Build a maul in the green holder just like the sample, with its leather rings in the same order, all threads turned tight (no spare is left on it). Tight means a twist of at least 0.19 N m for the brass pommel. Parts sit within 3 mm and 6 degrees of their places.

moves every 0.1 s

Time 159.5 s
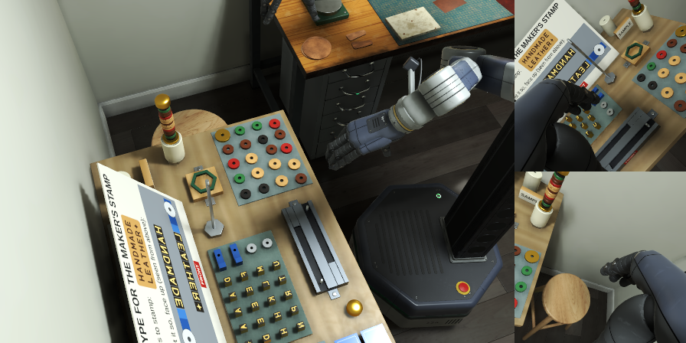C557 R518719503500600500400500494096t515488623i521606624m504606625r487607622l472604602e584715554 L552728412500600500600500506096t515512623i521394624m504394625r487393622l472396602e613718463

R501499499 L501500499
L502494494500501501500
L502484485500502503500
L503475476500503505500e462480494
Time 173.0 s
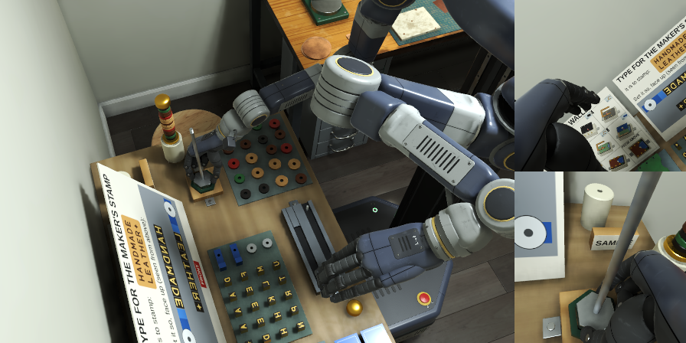C557 R464787431496592462402503518024t515520624i516573625m506545562r490542556l478542551e558748491 L538687330475597495595526519096t515512623i521394624m504394625r487393622l472396602e535657393

R502503501t502517497i501484497
Rt501506499i501495499
Rt500499500i500501500
Rt500498500i500502500
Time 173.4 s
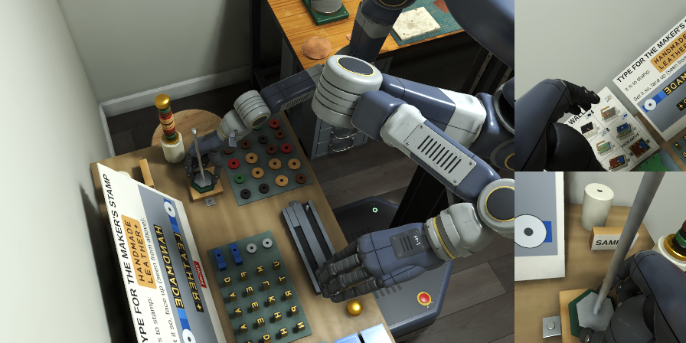C557 R464787432495592462402502518026t515518625i516574625m506545562r490542556l478542551e558748491 L539687330475597495595526519096t515512623i521394624m504394625r487393622l472396602e535657393

R501502500t500498500i500504500
Rt500496500i499506500
Rt500493500i499511501m500499505r500500503l501498504
Ri499512501m500498507r500499504l500499503
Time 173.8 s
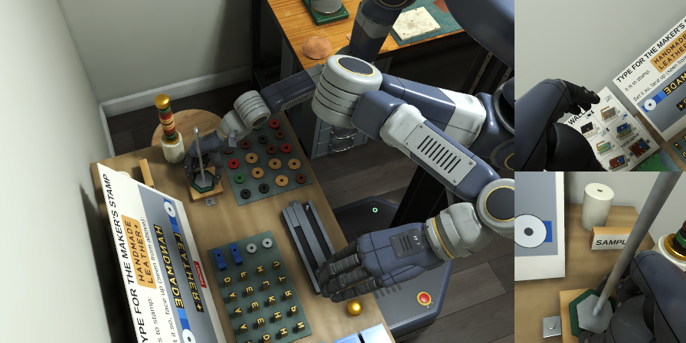C557 R465787432495592462402502518034t515513625i515581626m506544565r490542558l478540553e558748491 L538687330475597495595526519096t515512623i521394624m504394625r487393622l472396602e535657393

Ri499509500m500499508r500498507l501498506
Ri500500499m500500506r500500504l500500503
Ri500497500m500500505r500500504l500500503
Ri500497500r500500502l500500502
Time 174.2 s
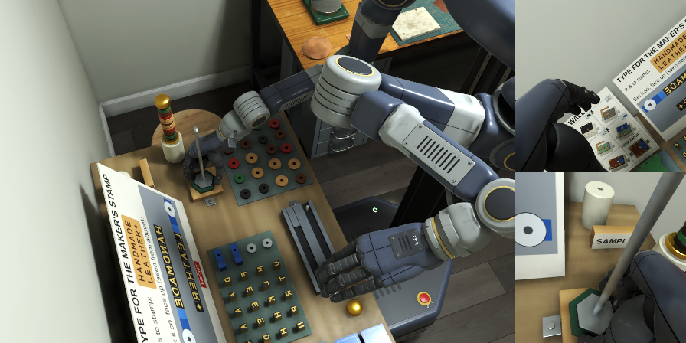C557 R464788431495592462402502518037t515511624i515583625m506544573r490541563l478540557e558748491 L538687330475597495595526519096t515512623i521394624m504394625r487393622l472396602e535657393

Rr500500502
Rr500500502
Rl501500501
Rr500499501e496499504
Re492498509
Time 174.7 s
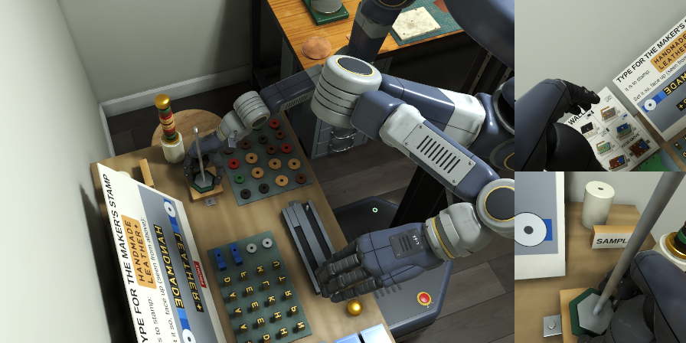C557 R465788431495592462402503518037t515511624i515582625m506543574r490541566l479539559e558748492 L538687330475597495595526519096t515512623i521394624m504394625r487393622l472396602e535657393

Re489497514
Re486495517
Re484493519
Re481491521
